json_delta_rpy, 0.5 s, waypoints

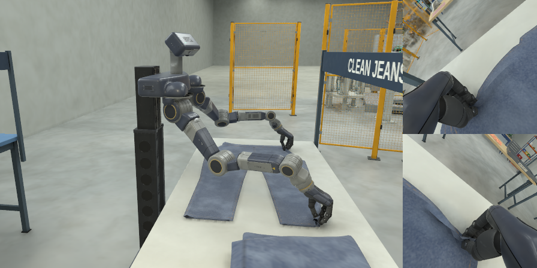R 657 -439 16, 1 0 -100, 100 0 1, 0, tips 16 36 124, 22 51 126, 3 49 126, -12 48 122, -27 49 109. L 630 454 16, 0 -1 -100, -100 0 0, 0, tips 15 -36 124, 21 -51 126, 2 -51 126, -12 -47 122, -27 -49 109. Base. Camera 386 -1587 616, -14 96 -25, 99 14 0

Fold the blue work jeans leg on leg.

{"right": {"position": {"x": -12.3, "y": 0.8, "z": 33.4}, "rotation": {"roll": -0.1, "pitch": 1.1, "yaw": 0.0}, "thumb": {"thumb_x": 5.9, "thumb_y": 43.7, "thumb_z": -25.6}, "index": {"index_x": -4.1, "index_y": -27.9, "index_z": -15.0}, "middle": {"middle_x": 1.8, "middle_y": -14.2, "middle_z": -8.5}, "ring": {"ring_x": 0.0, "ring_y": -0.3, "ring_z": -0.1}, "little": {"little_x": 0.2, "little_y": 0.5, "little_z": 0.0}}, "left": {"position": {"x": -10.8, "y": 1.1, "z": 31.4}, "rotation": {"roll": 0.4, "pitch": 0.6, "yaw": 0.5}, "thumb": {"thumb_x": 7.0, "thumb_y": -42.9, "thumb_z": -25.0}, "index": {"index_x": -3.6, "index_y": 27.1, "index_z": -14.4}, "middle": {"middle_x": 2.8, "middle_y": 15.0, "middle_z": -8.0}, "ring": {"ring_x": 0.0, "ring_y": 0.1, "ring_z": 0.0}, "little": {"little_x": 0.2, "little_y": -0.5, "little_z": 0.0}}, "base": {"forward": -0.1, "left": -0.1, "turn_left": 0.0}}
